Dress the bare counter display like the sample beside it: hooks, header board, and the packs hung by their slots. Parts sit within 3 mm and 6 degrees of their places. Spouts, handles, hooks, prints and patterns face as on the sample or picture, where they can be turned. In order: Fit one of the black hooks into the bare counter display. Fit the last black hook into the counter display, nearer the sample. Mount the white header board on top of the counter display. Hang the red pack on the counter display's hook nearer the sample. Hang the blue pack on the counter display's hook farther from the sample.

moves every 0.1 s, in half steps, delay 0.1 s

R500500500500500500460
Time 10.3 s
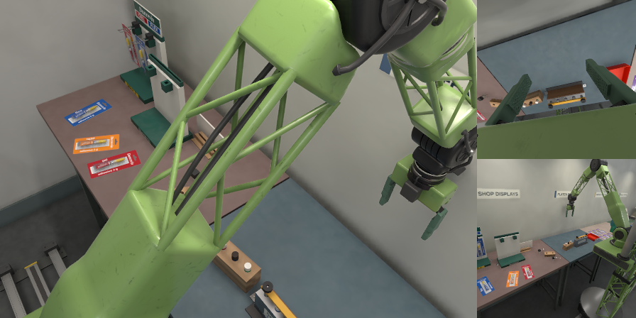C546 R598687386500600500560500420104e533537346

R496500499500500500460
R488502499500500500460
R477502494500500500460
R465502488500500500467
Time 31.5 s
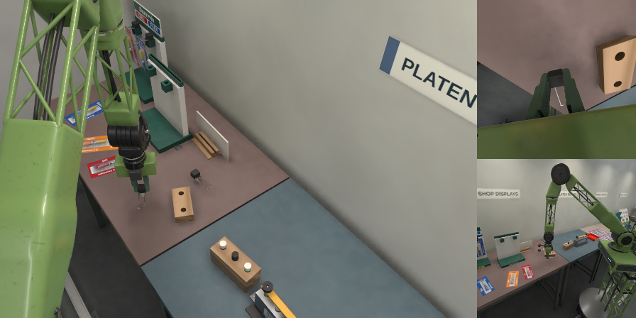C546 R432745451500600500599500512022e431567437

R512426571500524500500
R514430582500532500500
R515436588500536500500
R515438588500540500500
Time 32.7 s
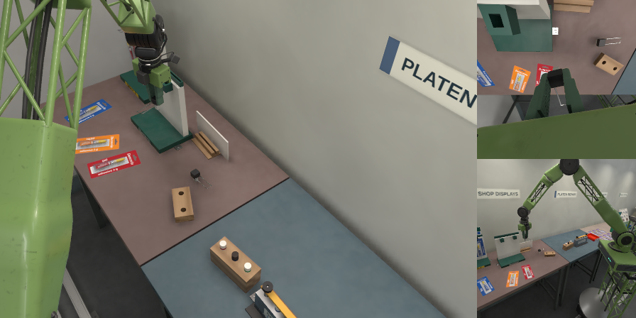C546 R441701505500600498577499437022e434554427

R514448579500524500500
R513462569500516500500
R508480552501510498500
R505494535503506499500
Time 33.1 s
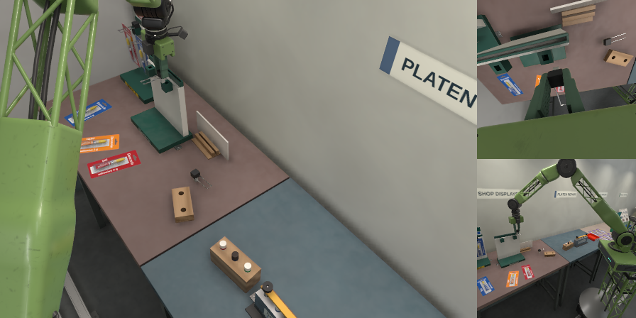C546 R444690522499600498564499423022e436559430

R502510518
R502524508500502500500
R501526503
R500518500
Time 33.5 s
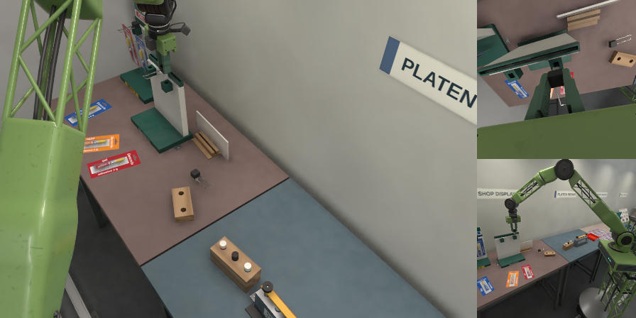C546 R445692528499600499561500421022e436562433

R500508500
R500506500
hold
hold
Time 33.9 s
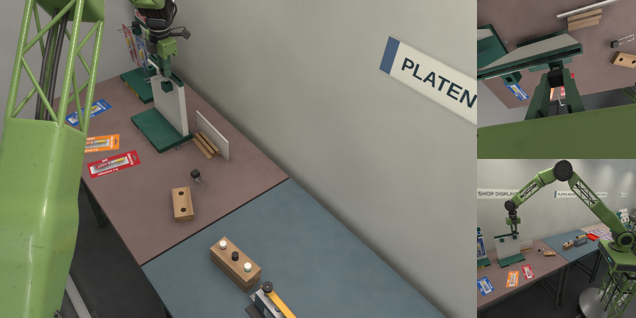C546 R445695528500600499561500421022e436564435

hold
R500502500
R500504500
R500508500
R498510499
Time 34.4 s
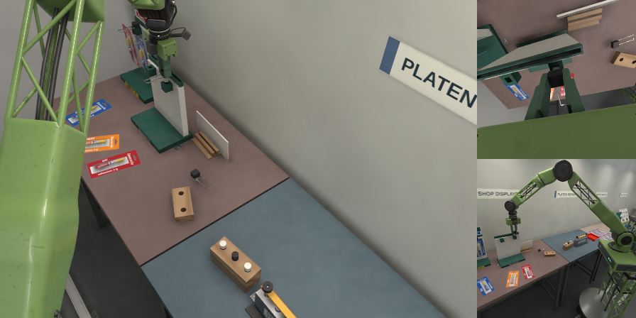C546 R445695528500600499561500421022e436564435

R498512499
R501512498
R501514498
R500512500
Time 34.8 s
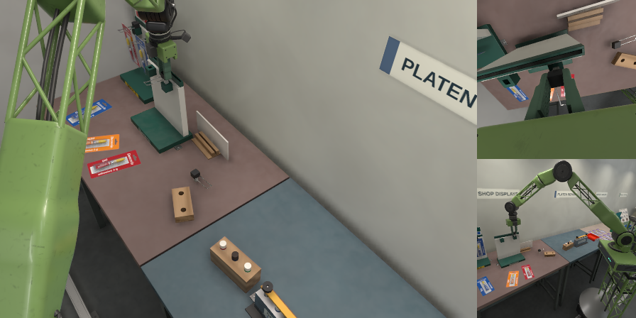C546 R445697527500600499561500421022e436565435

R500512500
R500512500
R500512500
R500510500
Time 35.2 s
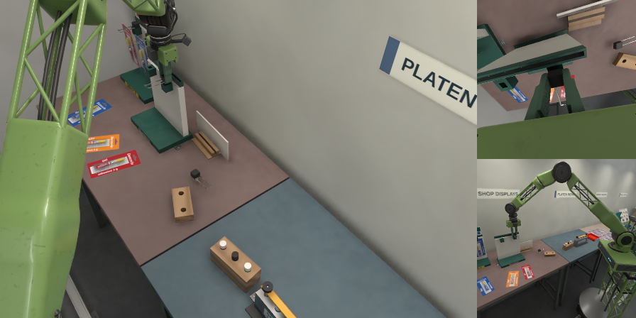C546 R445700527500600499561500421022e437567437

R500510500
R500508500
hold
hold
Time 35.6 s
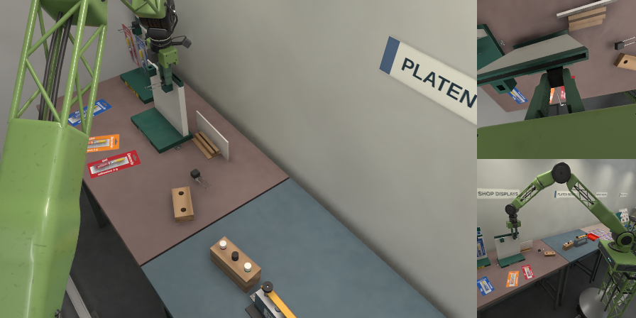C546 R445702527500600499561500421022e437567437

R500502500499498502510
R500500500499498502519
R500498500
hold
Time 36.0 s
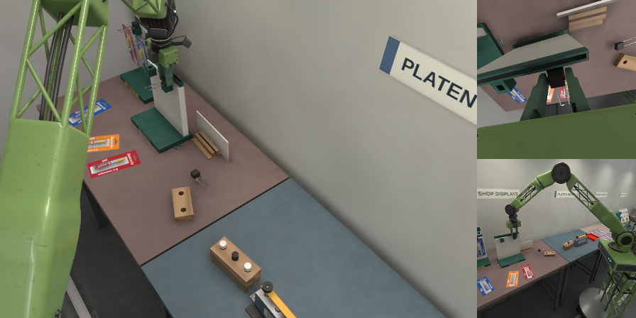C546 R445702527499600499562500421037e437567437

hold
hold
R500490500
R500478500
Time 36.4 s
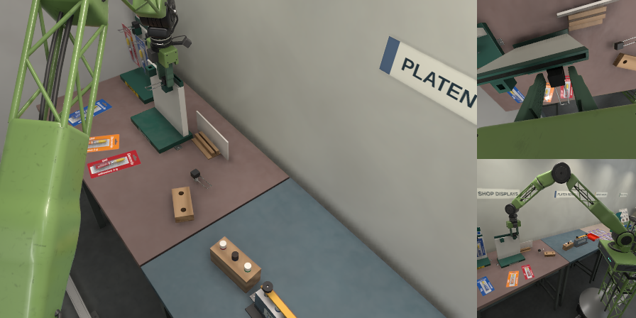C546 R445701527499600499562500421041e437567437

R500462500
R499452497500500500503
R498456492
R498470489500496500500
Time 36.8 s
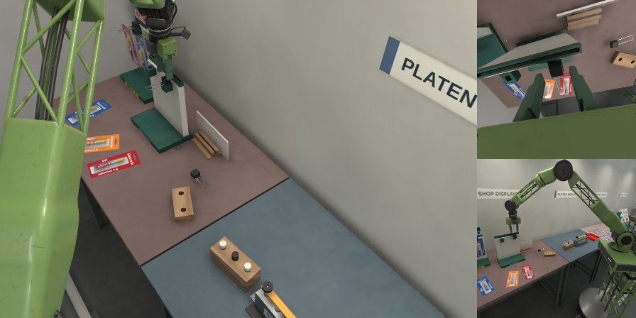C546 R445693527499600499562500421044e436563434

R498494484500484500500
R502512479500474500500
R510524471500460500500
R518534459500448500500
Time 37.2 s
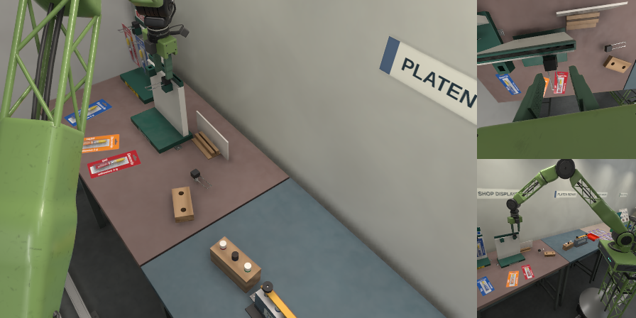C546 R445692523499600499573500431044e436560431

R524546446500442500500
R528556437500442500500
R535562432500444500500
R537564428500446500500
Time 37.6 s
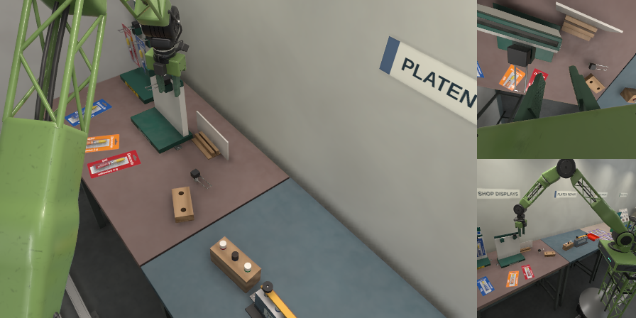C546 R451703511500600499595500468044e440558430

R537562428500448500500
R535560432501448498500
R533556438500444500500
R531552441500440500500
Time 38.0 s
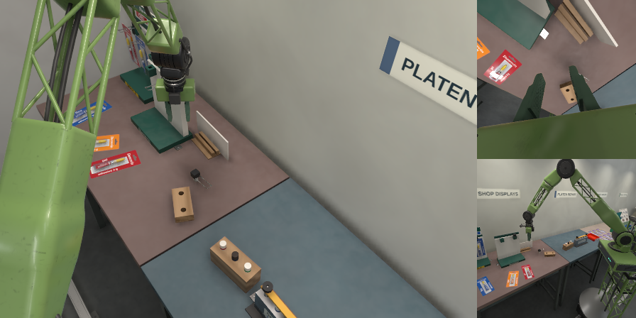C546 R459717495500600500600500509044e446559429

R532554442500440500500
R529556440500442500500
R530562438500448500500
R531564441500454500500
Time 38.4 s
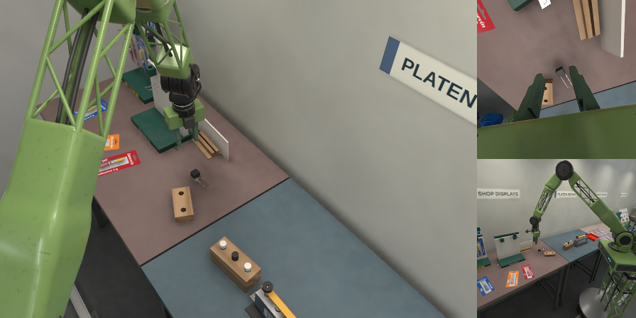C546 R466729482500600500586500551044e453562430

R523558455500468500500
R516552470500480500500
R507544486498490499500
R502534497
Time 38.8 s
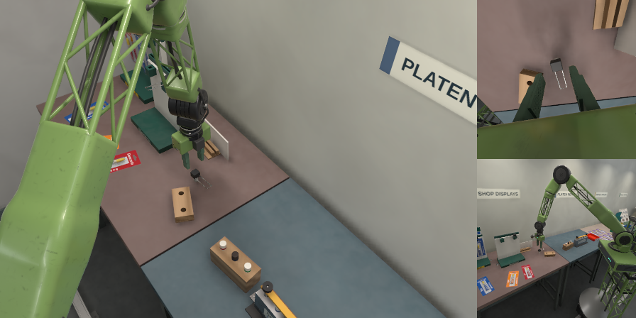C546 R470742473500600500573500568044e460569434

R500524500
R500516500
R500508500
R500504500
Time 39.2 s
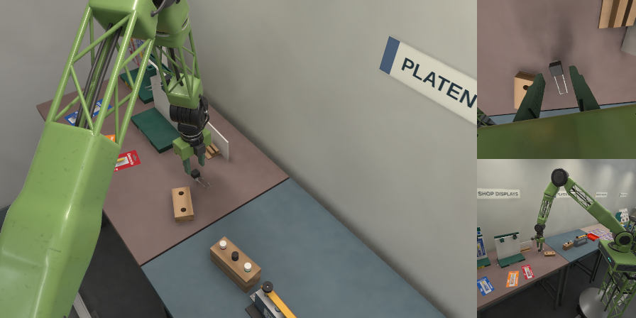C546 R470746473500600500573500569044e461574437

hold
hold
hold
R500508500
R500518500
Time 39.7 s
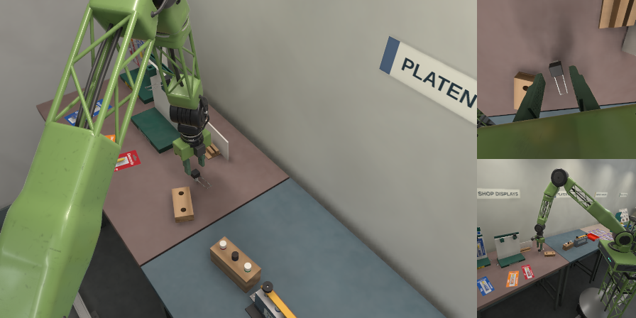C546 R470747473500600500573500569044e461574437

R500528500
R500532500
R500528500
R500520500
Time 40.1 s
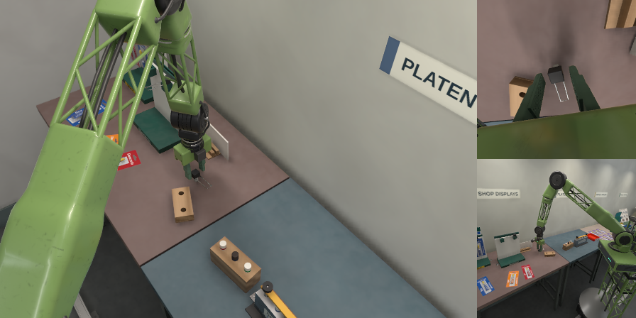C546 R470753473500600500573500569044e462579441

R498510499
hold
R500500500
R500500500500500500460
R500500500500500500460
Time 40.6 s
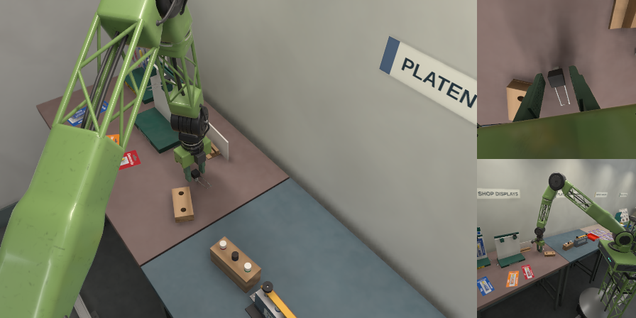C546 R470755473500600500573500569044e462581441

R500500500500500500460
R500500500500500500464
hold
hold
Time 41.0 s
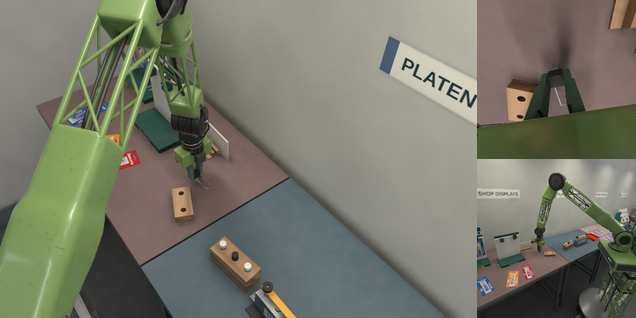C546 R470755473500600500573500569023e462581441

hold
hold
hold
hold
R500490500
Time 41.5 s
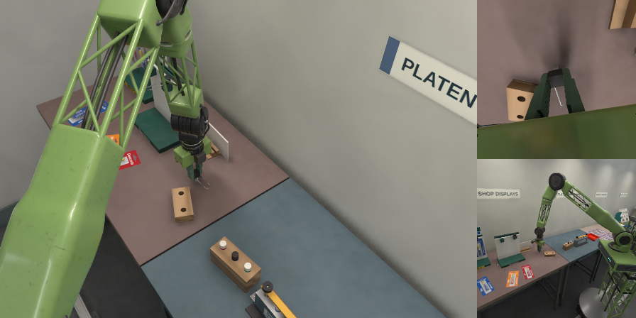C546 R470755473500600500573500569022e462581441

R500476500
R501456503
R499438504
R497420512500506500500
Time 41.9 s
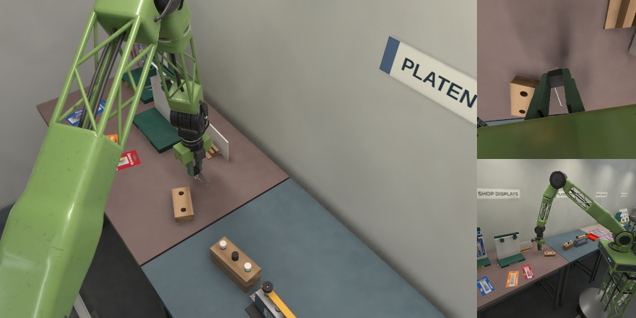C546 R470748474500600500573500569022e460573437

R493410522500512500500
R490404532500520500500
R490402539500528500500
R490402544500536500500
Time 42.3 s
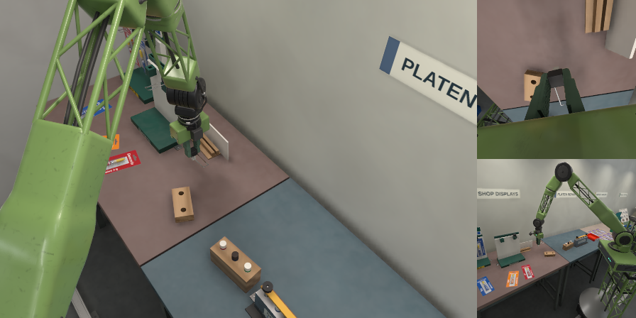C546 R469731478500600500579500562022e457563430

R487406547500544500500
R485408550500552500500
R483410554500556500500
R476418561500558500500
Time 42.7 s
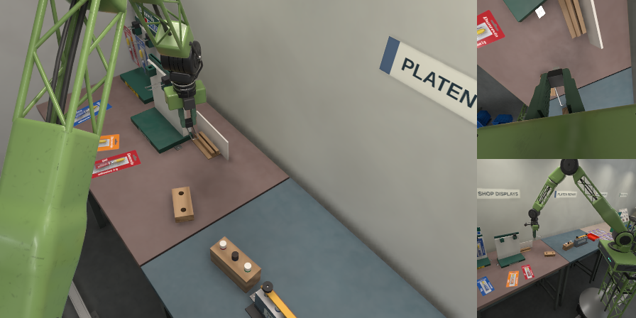C546 R466707490500600500596500527022e450551421

R468424568500560500500
R461436575500560500500
R456448579502562501500
R450464584502562501500
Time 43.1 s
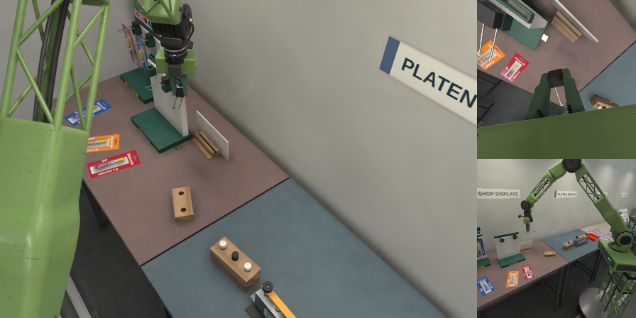C546 R459692503500600499599500488022e445549421

R445474588500558500500
R442486589500556500500
R440494588502552501500
R439498589502544501500
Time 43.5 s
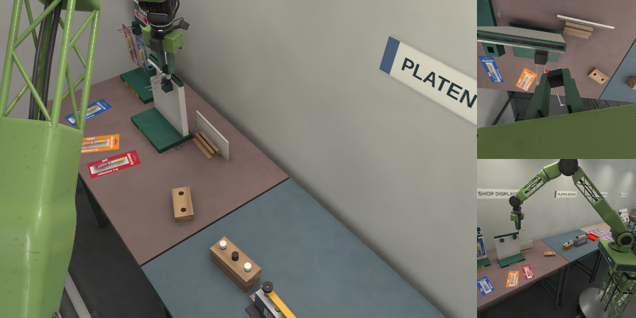C546 R447686522500600499584499446022e437556428

R439502589502536501500
R444506583502526501500
R452510571502518501500
R464514553500510500500
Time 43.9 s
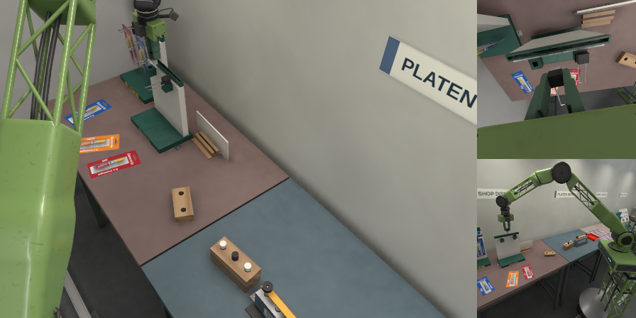C546 R434686541499600499566500425022e430569439

R475520536500506500500
R488524518
R495528507
R500524500
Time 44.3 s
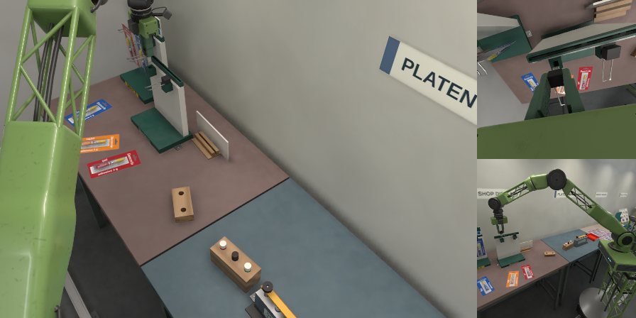C546 R428690549499600499561500421022e426578445

R500518500
R500510500
R500506500
hold
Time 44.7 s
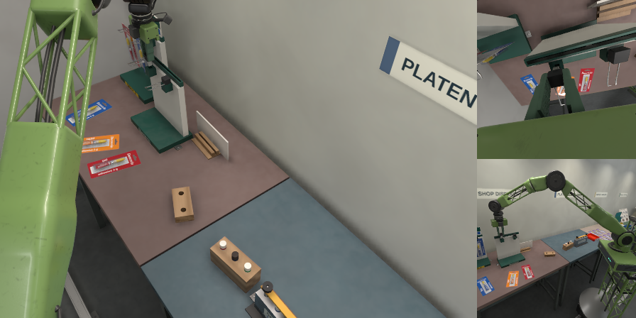C546 R428694549499600499561500421022e426580446

hold
hold
R501502498
R501506498
R501510498
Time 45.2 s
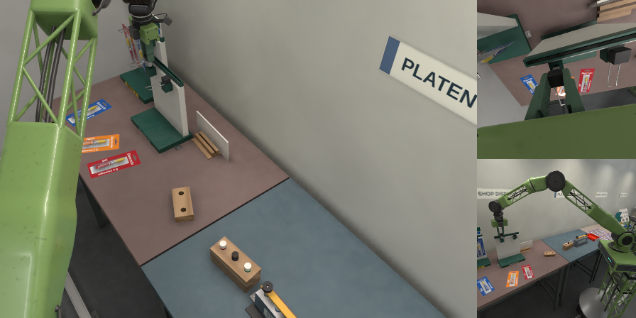C546 R428695549499600499561500421022e426580446

R500512500
R500510500
R500510500
R500512500
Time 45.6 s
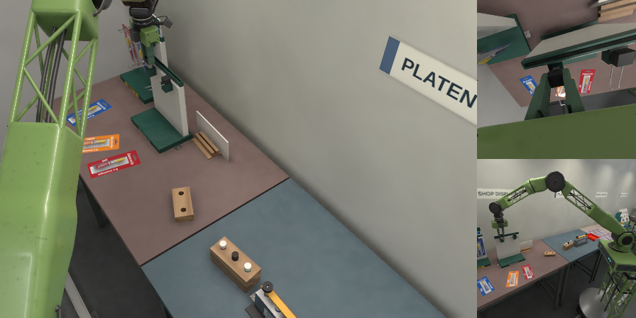C546 R428697549499600500561500421022e426581446

R500512500500500500500
R500512500
R500510500
R500510500
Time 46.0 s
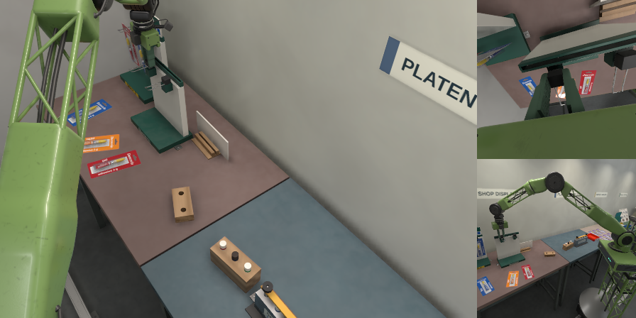C546 R428700549499600500561500421022e427582447

R500512500
R500512500
hold
hold
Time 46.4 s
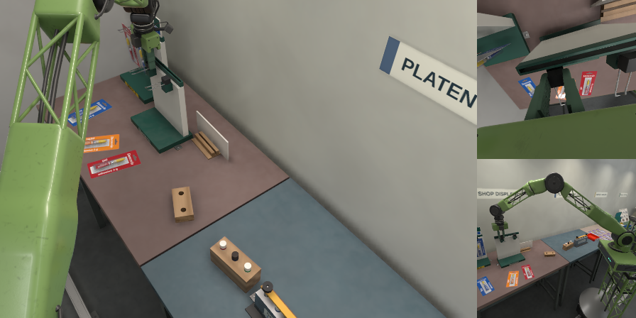C546 R428702549499600500561500421022e426583448

R500502500500500500510
R500500500500500500519
R500498500
hold
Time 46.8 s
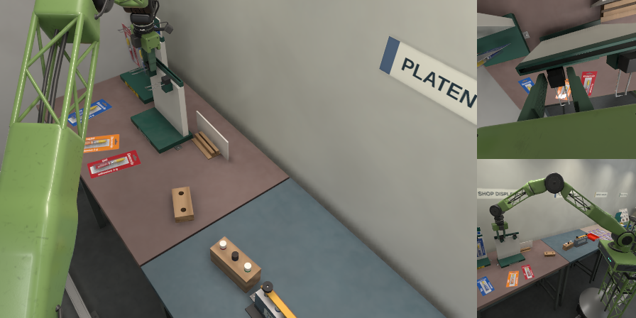C546 R428702549499600500561500421042e426583448

hold
R500498500
R500490500
R503478499
R511462498500502500500
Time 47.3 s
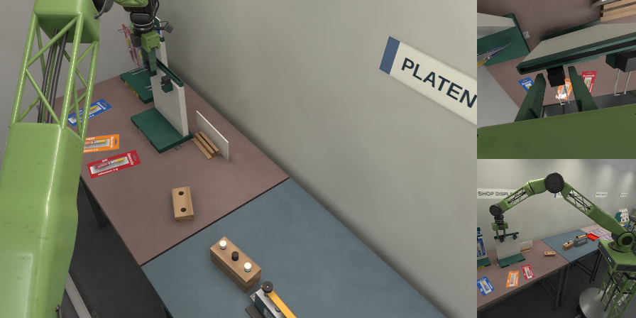C546 R428700549499600500561500421041e427582447

R525452495500506500494
R554464488500518500500
R580484482500532500500
R594502479500546500500
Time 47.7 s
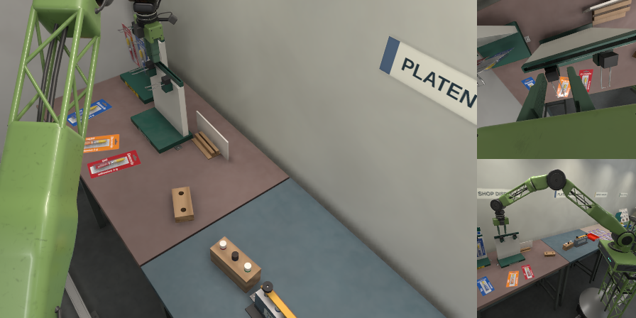C546 R434692548499600500556500417035e430577444

R595512478500556500500
R589522476500562500500
R581528473500564500500
R571534466500564500500
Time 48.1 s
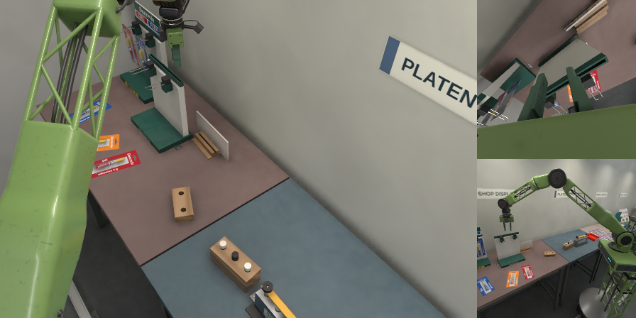C546 R457695542499600500512500401035e445576442

R565538465500564500500
R557546459498564499500
R549552453498564499500
R539558449500562500500
